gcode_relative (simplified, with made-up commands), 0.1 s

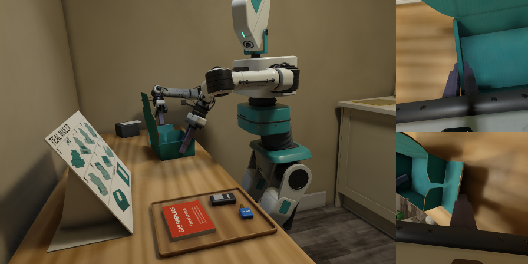R 508 -274 51, -1 60 -80, 15 -79 -60, 0. L 451 68 35, 50 7 -86, 14 -99 0, 9. Base. Camera 591 1208 393, -18 -95 -24, -98 20 -6

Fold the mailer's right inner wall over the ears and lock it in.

T1 G91 G1 X-0.1 Y0.1 Z0.3 A0.2 B0.0 C0.2 S40.0
T2 G91 G1 X0.0 Y0.0 Z0.0 A0.0 B0.0 C0.0 S0.0
